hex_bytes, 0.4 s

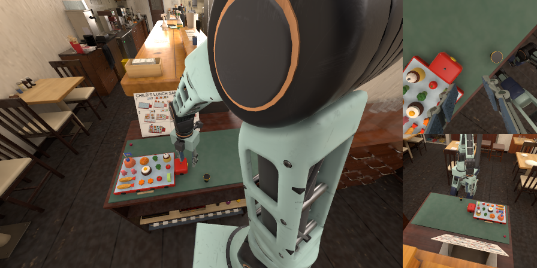R -62 527 349, -1 100 0, 90 1 -44, 53. Base. Camera 707, 0 71 70, 100 0 0

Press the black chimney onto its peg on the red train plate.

8CCB4DA107FC7F96589E1800800800
